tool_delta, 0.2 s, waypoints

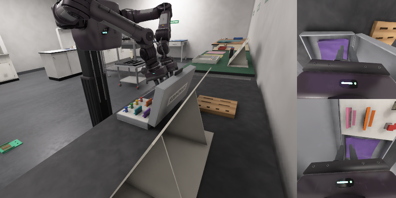R 62 291 734, 33 94 -7, -84 33 43, 17. L 122 295 841, 20 95 -26, 80 -31 -52, 17. Base. Camera 388, -2 42 91, 100 5 0

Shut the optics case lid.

R497494458494505483500 L512495461507506499500 B500500500
